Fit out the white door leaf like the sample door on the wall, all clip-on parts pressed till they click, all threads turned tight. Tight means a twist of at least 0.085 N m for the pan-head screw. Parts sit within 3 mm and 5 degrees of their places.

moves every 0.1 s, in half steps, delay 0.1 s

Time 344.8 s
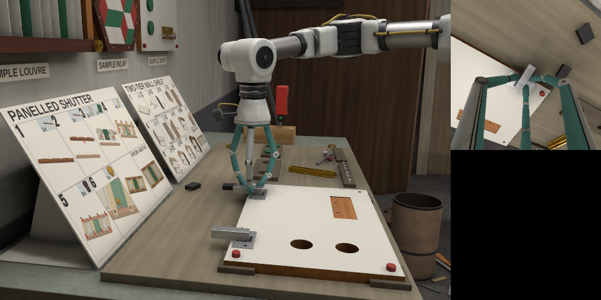C514 R513579483500600500517500599024t500478700i514509699m486508699e579494541

Rt500497500i505503500m495503500
Ri505503500m495503500
Rt500501500
hold
hold
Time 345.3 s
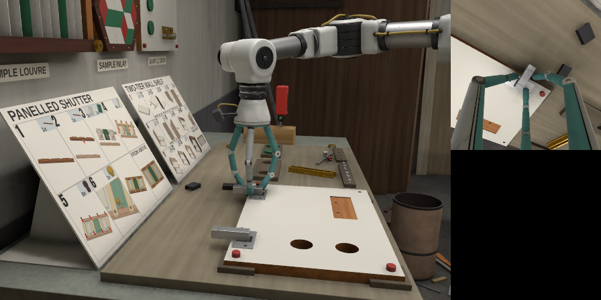C514 R513579482500600500517500599036t500475699i521512699m479512699e579494541

R502488498
R502480498
R504468499
R508460503500502500500
R521454521500504500500
R539452542500508500500
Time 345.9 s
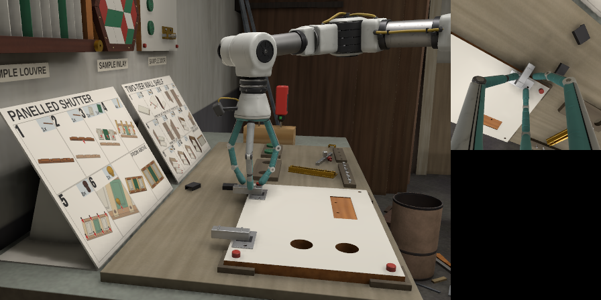C514 R513575483500600500517500599036t500475699i521512699m479512699e580492541

R561462569500512500500
R577474587500516500500
R587488599500516500500
R589494601500516500500
R589496601500516500500
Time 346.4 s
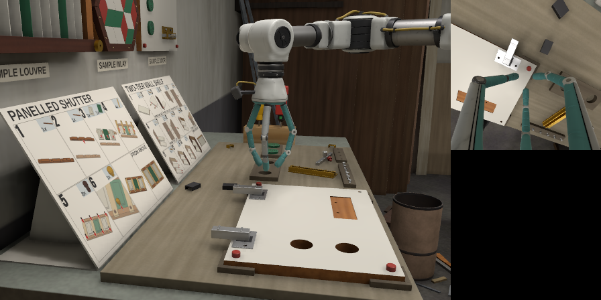C514 R525568497500600500526500597036t500475699i521512699m479512699e594491555

R589498599500516498500
R589498599500516498500
R589498599500516498500
R589502601500518498500
R585508598500516500500
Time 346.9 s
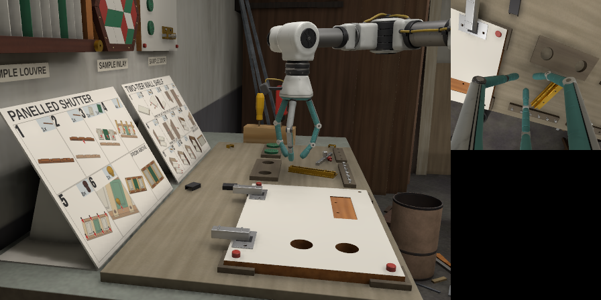C514 R544568519500600499537501593036t500475699i521512699m479512699e618491569

R575524585502516500500
R561536567502512500500
R541544542500510498500
R523542523500506498500
R509528507
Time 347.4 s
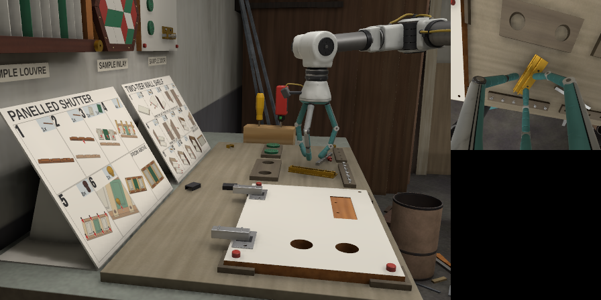C514 R558573536499600500546501589036t500475699i521512699m479512699e639490574

hold
R502500498500502500500
hold
hold
R502510498
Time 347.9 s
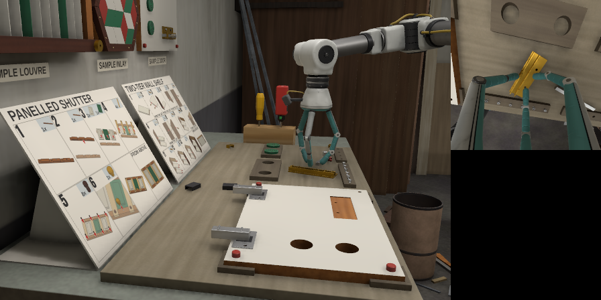C514 R560578538500600500549500587036t500475699i521512699m479512699e640490574

R503522496
R503530496
R503526496
hold
hold
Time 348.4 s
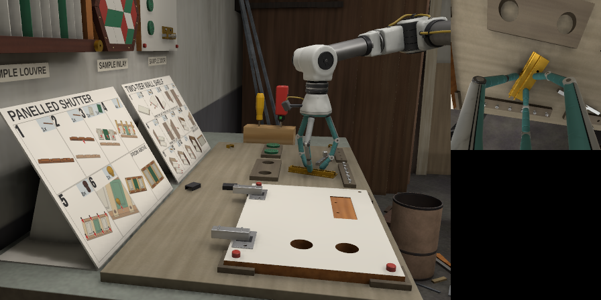C514 R560582538500600500549500587036t500475699i521512699m479512699e639490574

hold
R502498498
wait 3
Rt500505501i496497501m504497501
hold
Rt500506500i495497500m505497500
Rt500508499i494496500m506497500
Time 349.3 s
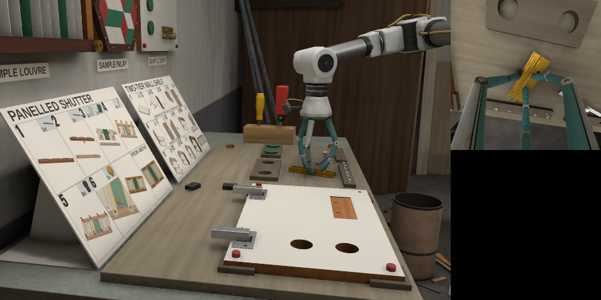C514 R559583538500600500549500587029t500479700i518511700m482510700e638490574

Rt500508498i494496499m506497499
Rt500509498i494496499m506496499
Rt500510497i493494498m507494498
Rt500510497i493493498m507493498
Rt500510497i493491497m507491497
Ri494490497m506490497
Ri494489497m505489497
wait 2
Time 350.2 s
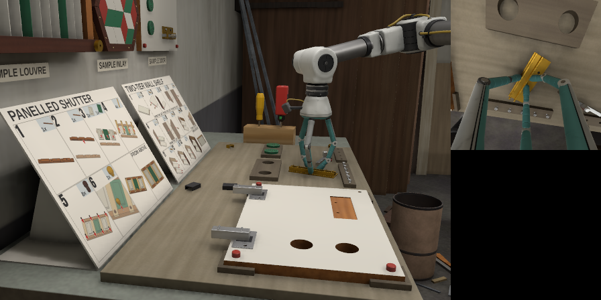C514 R560583538500600500549500587019t500482700i512508700m488508700e638490574

R502490498
R502480498
R502466498500494500500
R503454494500486500500
R502444484502474500500
R502440472502464500500
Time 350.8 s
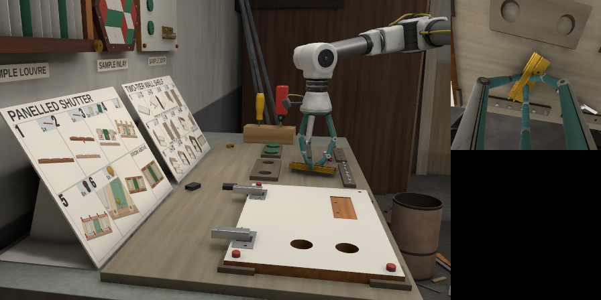C514 R560579538500600500546500589019t500481700i512507700m488507700e639490574

R502444456500458500500
R504454444500456500500
R505468436500454500500
R504478430500454500500
R504486428500454500500
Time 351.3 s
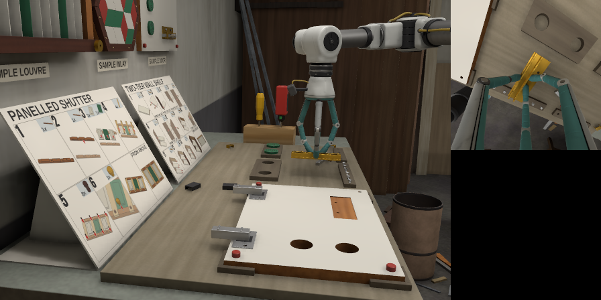C514 R560570530500600500521500598019t500481700i512507700m488507700e636489574

R504490426500456500500
R504494426500456500500
R504496426498454500500
R504496428498454500500
R504496428498454500500
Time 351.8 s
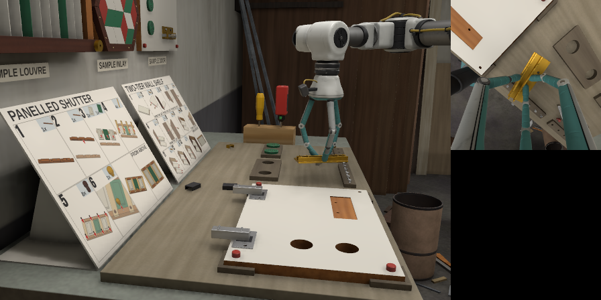C514 R560568513500600500484500599019t500481700i512507700m488507700e627490572

R504496428500456500500
R504496426500456500500
R504496426500456500500
R504496426500454502500
R504496426500454502500
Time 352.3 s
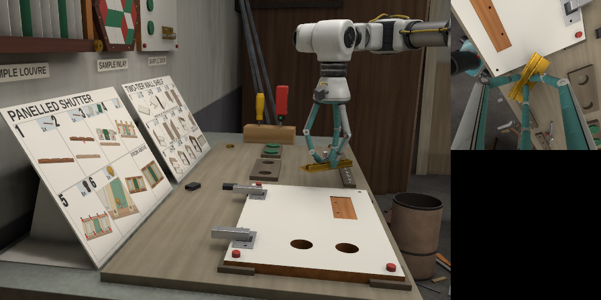C514 R560568498500600500452500588019t500481700i512507700m488507700e615492567

R504496426500454500500e447502475
R504496426498456500500e446498468
R504496426498456500500
R504496426500456500500
R504498426500454500500
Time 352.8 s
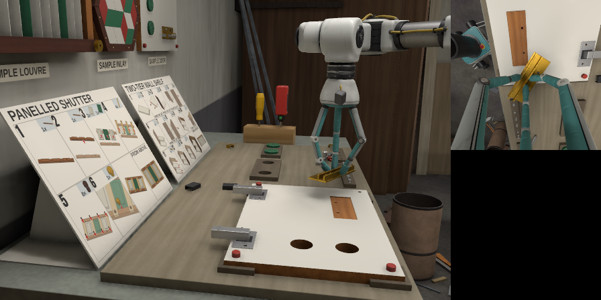C514 R560568482500600500426500567019t500481700i512507700m488507700e602492560

R504502428500454500500
R504508428500454500500
R505516432500456502500
R504524438500456502500
R504532454498462500500
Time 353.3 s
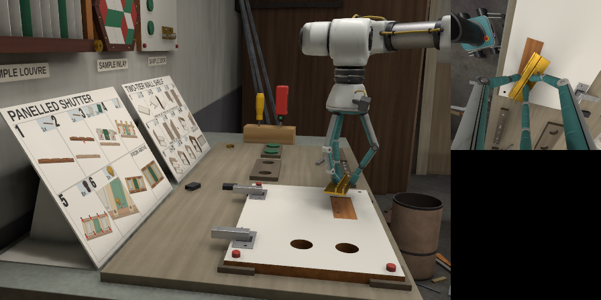C514 R561570467500600500407500538019t500481700i512507700m488507700e589494550

R504532472498468500500
R504522488500480500500
hold
R503500496
hold
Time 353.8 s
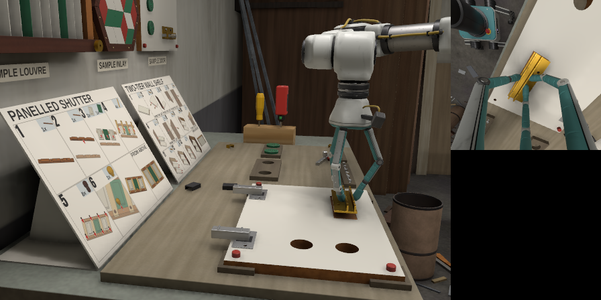C514 R561576461500600500402500518019t500481700i512507700m488507700e584496546

hold
hold
R502500498
R502506498500498500500e503494505
R502510498e503496505
R502510498500496500500
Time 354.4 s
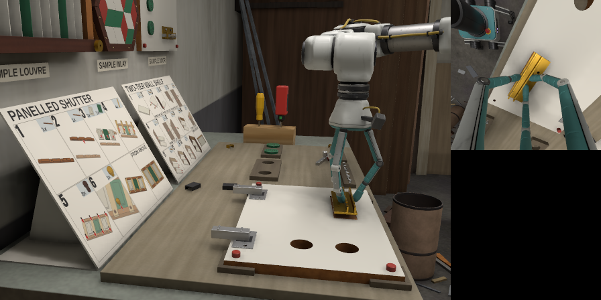C514 R561577461500600500402500517019t500481700i512507700m488507700e584496546

R502510498
R502510498
hold
hold
Rt500494500i504502500m496502500
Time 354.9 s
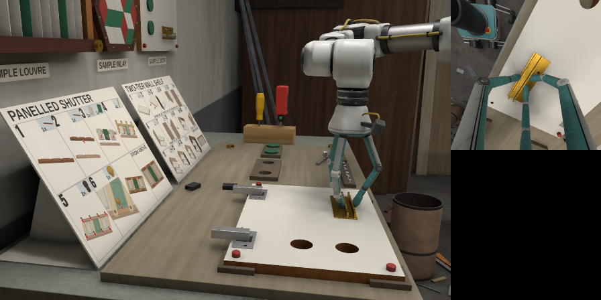C514 R561579461500600500401500516019t500481700i512507700m488507700e584496546

Rt500495499i504502499m496502499
hold
Rt500495500i504502499m496502499
Rt500498500i506503500m494504500
Rm495503501
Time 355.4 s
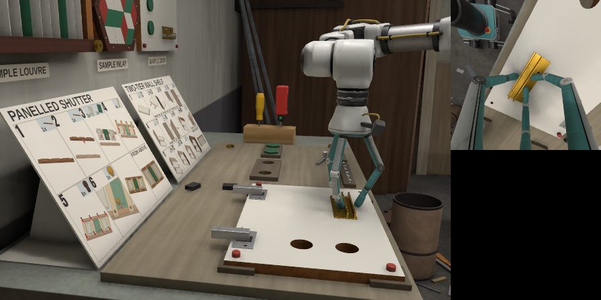C514 R561579461500600500401500516031t500474700i517510699m483509699e584496546

R502498498t500502500
hold
Rm499501500
Rm498502501
hold
Rm498503501
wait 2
R502494498m498502501
R502488498
R502482498m498500500
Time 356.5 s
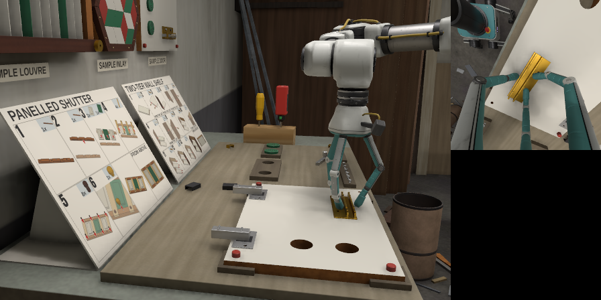C514 R561579461500600500401500516036t500475700i521512699m479513700e584496545

R504480499m501498499
R504484499
R502490498
hold
hold
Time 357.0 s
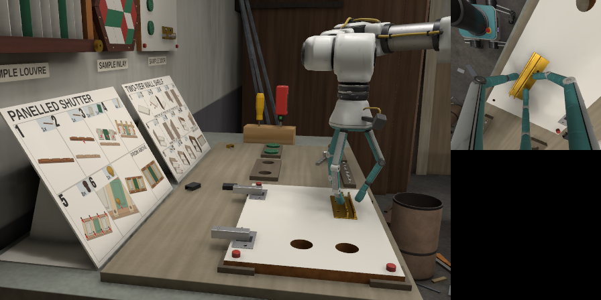C514 R561576461500600500401500516036t500475700i521512699m478512700e584496546

hold
R502490498t500503500i498499500m503499500
R504480501t500509500i493496500m508496500
R508466513500504500500t500511500i490495500m510494500
R514458530500506500500t500505498i494497498m507496498
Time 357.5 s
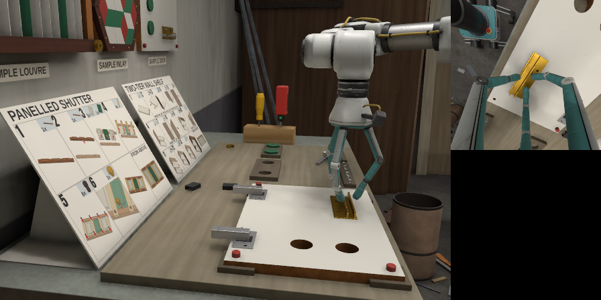C514 R561575461500600500401500516029t500479700i519511699m481511700e584495546

R524460560500510500500t500517494i479488492m521487491
R534468587500512500500t500502501i498499501m501499501
R540480608502514500500t500509498i490494497m511494497
R543488617502514500500t500495502i506503503m495504503
R545494617502514500500i505503502m495503502
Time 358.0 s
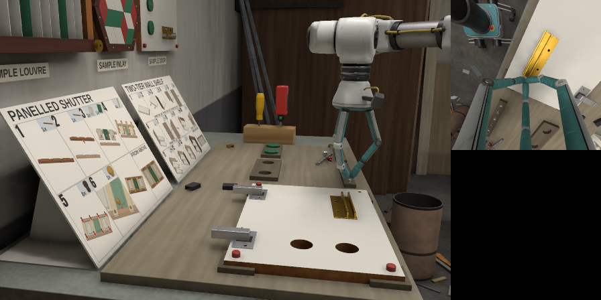C514 R566568477500600500403500524000t500493697i505503697m495502697e597493557

R545498617500514500500t500495502
R545502617500514500500
R543510613500514500500
R537524598502512500500
R528536576502510500500e592494521
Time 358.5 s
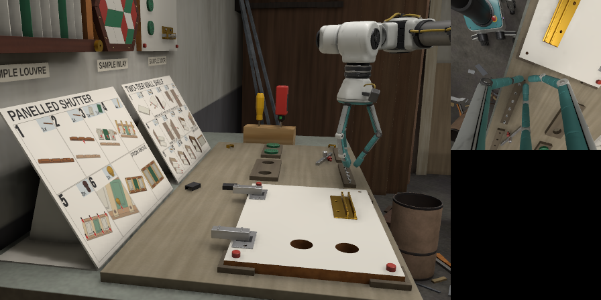C514 R575569503500600499406500534012t500487699i510506699m490506700e627490572

R520542549502508498500e557500512
R511540526
R505526509500504500500
hold
hold
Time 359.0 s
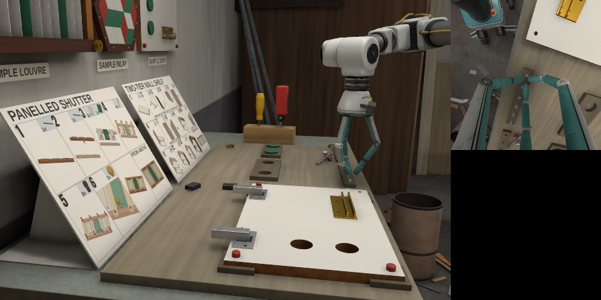C514 R578577511500600500407500538012t500487699i510506699m490506700e639490574

hold
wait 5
R501500496
R501504494
R501508492
R501510492
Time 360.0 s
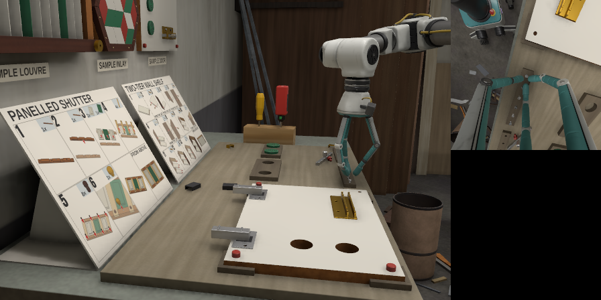C514 R578578511500600500408500538012t500487699i510506699m490506700e638490574

R501510492
R501510492
R501510494
R501512496
R500512498
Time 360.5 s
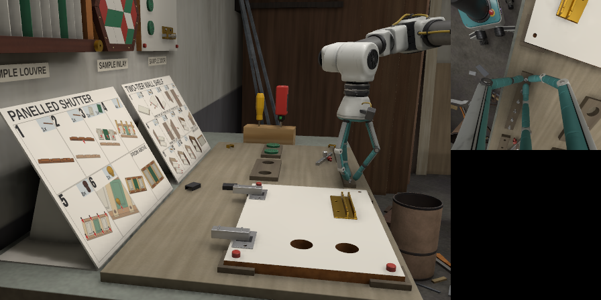C514 R578580510500600500408500538012t500487699i510506699m490506700e636490574

R502508498
hold
R502498498
hold
hold
Rm499501500
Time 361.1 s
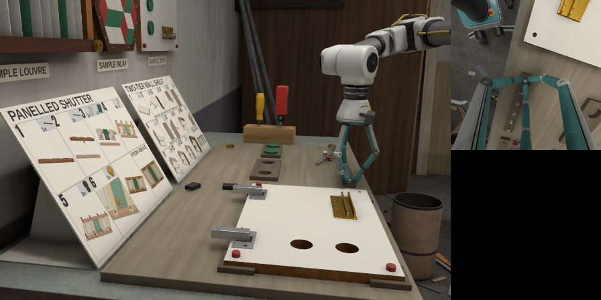C514 R577582510500600500408500538011t500488699i510506699m490506699e636490574

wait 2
Rt500503500i498499500m503499500
Rt500505500i496498500m504498500
hold
Rt500501500i496498500m504498500
R502498498t500503498i496497498m504497498
hold
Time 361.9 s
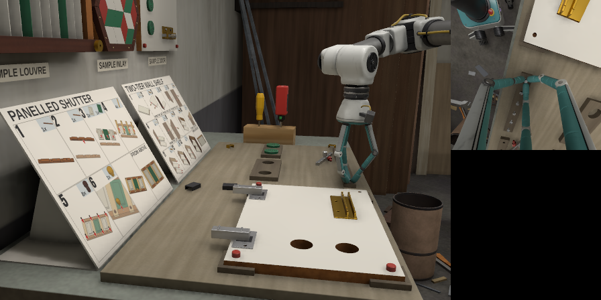C514 R577582510500600500408500538007t500491700i508505700m491505700e636490574

Ri497498498
hold
Rm504499499
Rt500503500
hold
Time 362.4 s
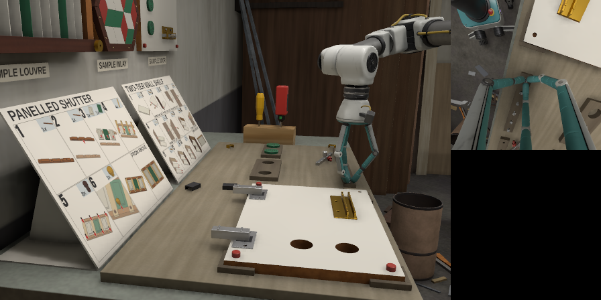C514 R577582510500600500408500538006t500491699i508505699m492505699e636490574

hold
R502490498
R502480498
R503466496500502500500
R499456492500508500500
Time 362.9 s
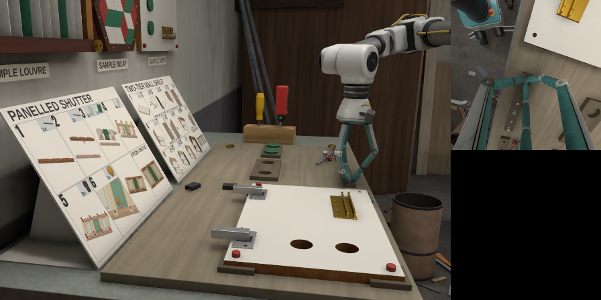C514 R577581510500600500408500538006t500491699i508505699m492505699e636490574

R485444476500516500500
R470438455500526500500i496498499m503497499
R451448429500532500500
R436464408500538500500
R428480395500540500500
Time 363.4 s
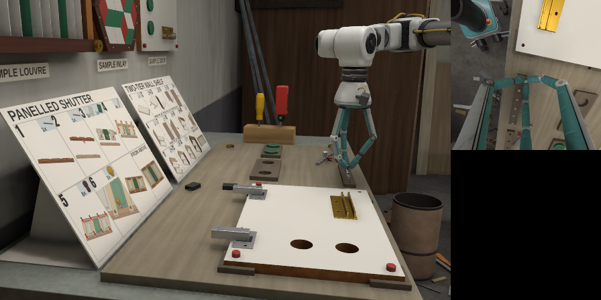C514 R574571505500600500412500548006t500491699i508505699m492505699e629490572

R424490391500542500500
R424496391500540500500
R424498391500540500500e381508425
R424498393500540502500e391502423
R426496393500540502500i497497499m505498498
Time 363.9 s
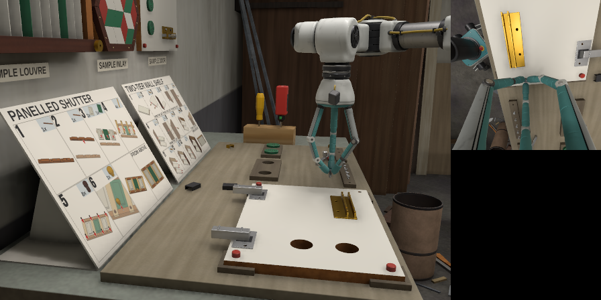C514 R558568484501600500430501572006t500491699i508505699m491505699e599493558

R426498393500542502500
R426496393500540502500
R424498393500540502500
R424498393500540502500
R426498393500542502500
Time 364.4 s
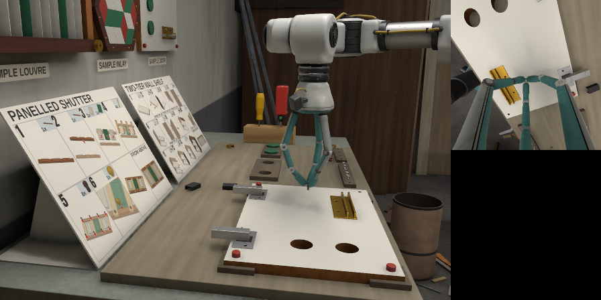C514 R539568458501600500457500590005t500491700i508505700m492505699e577494538

R426496391500542502500
R426496391500540502500i496498498m503498499
R424498391500540502500
R424500393500540502500e458496381
R428502395500540502500
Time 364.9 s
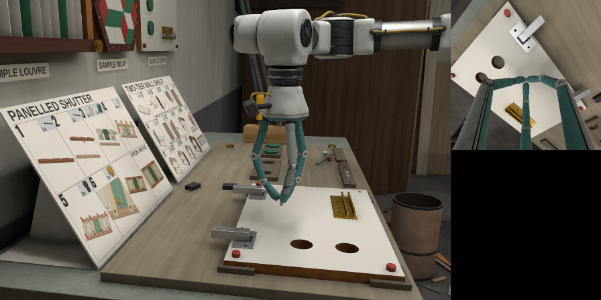C514 R524568438501600500484500599005t500491700i508505699m492505699e563495513

R434510406499536504500
R446522420499532504500
R463530446500524502500
R478532469500518502500
R492522487
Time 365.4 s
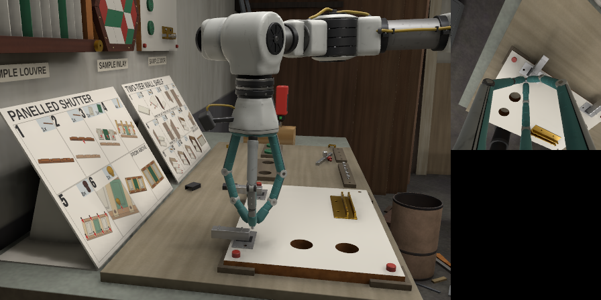C514 R508571416501600500513500599005t500491700i508505699m492505699e558495490

hold
R502500498
hold
hold
R500500498
R499502496
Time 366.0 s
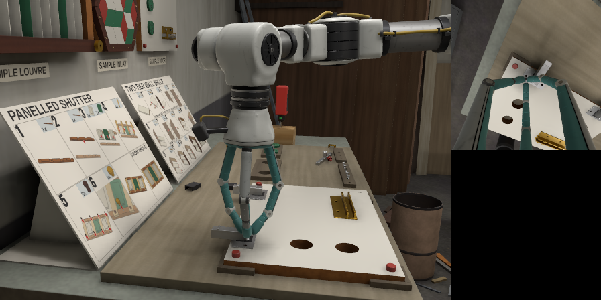C514 R507575415500600500517500599005t500491700i508505699m492505699e558497488

R497506495
R499508496
R500508498
R502506498
R502504498
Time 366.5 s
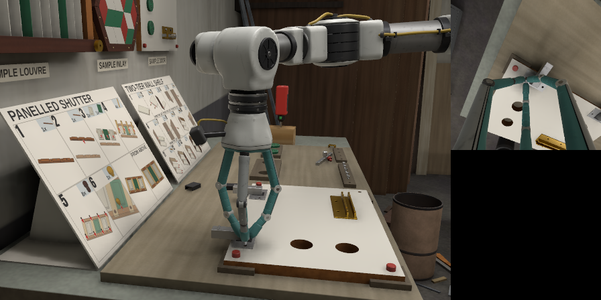C514 R506576414500600500517500599005t500491700i508505699m492505699e558498487

R502504498
hold
R504502499
R504502499
R504504499
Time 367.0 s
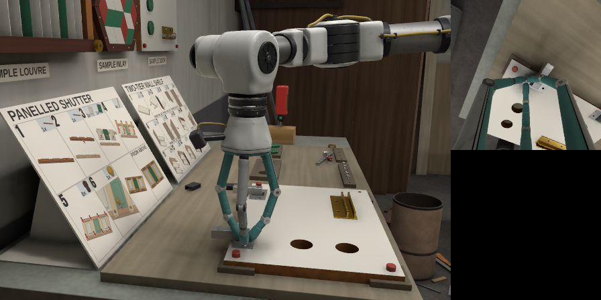C514 R506577414500600500517500599005t500491700i508505699m492505699e558498487

R502504500
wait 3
Rt500501499i498499499m502499499
Rt500499500i501500500m500501500
Ri501501500m499501500
Rt500498500i502501500m498501500
Rt500497500i502501500m498501500
Rt500497500i502501500m498501500
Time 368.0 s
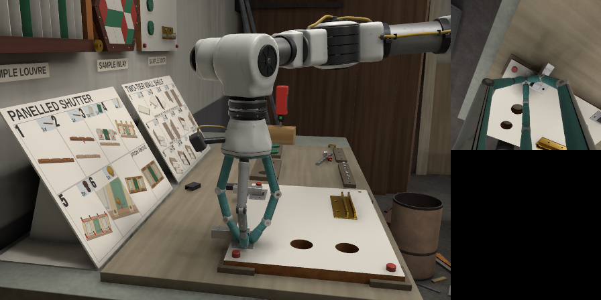C514 R506579414500600500517500599009t500490699i509506699m490506699e558499487

Rt500497500
hold
R502494498
R502488498
R504482499i501500500
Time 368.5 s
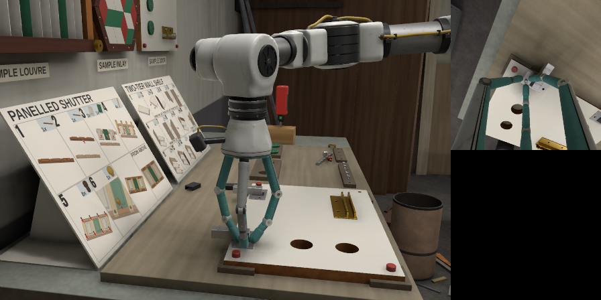C514 R506578414500600500517500599014t500486699i511507699m488507699e558499487

R506480499
R506484501
hold
R504494501
hold
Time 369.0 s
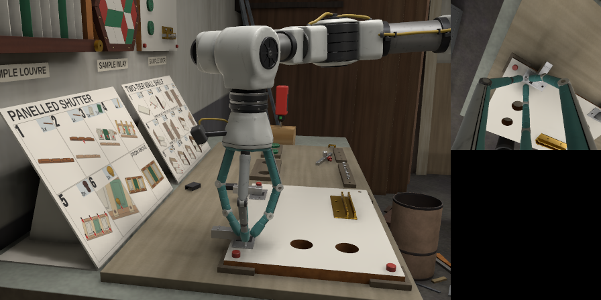C514 R506576414500600500517500599015t500486699i512507699m488507699e558498487

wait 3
R509476507500506500500
R519458523500512500500t500505499i494497498m506496498
R539450552500518500500t500501500i499500500m501499500
R562460579500522500500t500505498i494496498m507496497
R575476599500526500500t500499500i502501501m498501501
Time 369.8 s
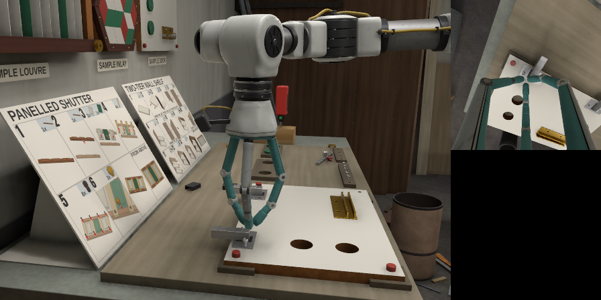C514 R509571418500600500522500597008t500489699i509505698m492505698e558495493

R580488606500528500500t500499501i502501501
R580494608500528498500
R582498608500528498500t500499501m498501501
R582498608500528498500
R582498608500526498500
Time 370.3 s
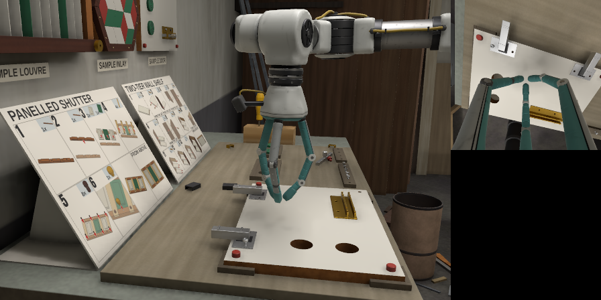C514 R525568440499600499541501591011t500488700i511506699m490506699e566494520

R580496606502526498500
R580498606502526498500
R580498606502528498500
R582498608500528498500
R582496608500528498500
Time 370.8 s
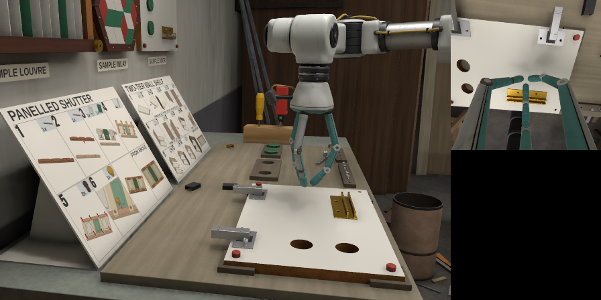C514 R540568462499600500557501582012t500488700i511506699m489506700e582494544

R582498608500528498500
R580498608500528498500
R580498606500526498500
R580496606500526498500
R582498606502526498500
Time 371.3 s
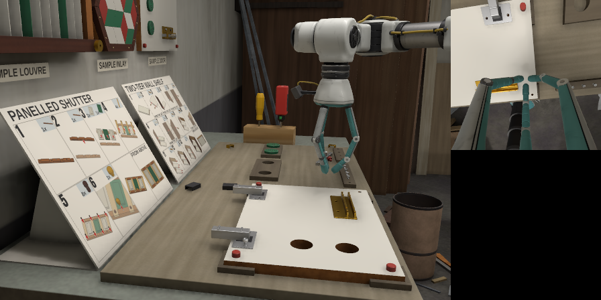C514 R557568486499600500573501568012t500488700i511506699m489506700e607493563

R580502608502528498500
R579508604502528500500e652486543
R570522592500526500500e639490529
R557536572500522500500e614494520
R538542548500516498500
